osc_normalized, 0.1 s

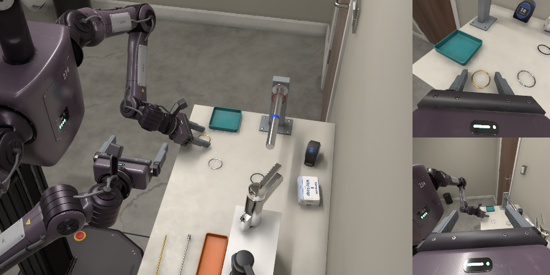R 375 -142 439, 1 98 -21, 100 -1 2, 110. L 417 314 15, 72 35 -60, 44 -90 0, 63. Camera 703 -902 1303, -15 68 -72, 98 21 -1

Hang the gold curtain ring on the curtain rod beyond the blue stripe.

[-0.002, -0.002, 0.000, 0.000, 0.000, 0.000, -1.00, 0.000, 0.000, 0.000, 0.000, 0.000, 0.000, -0.14]
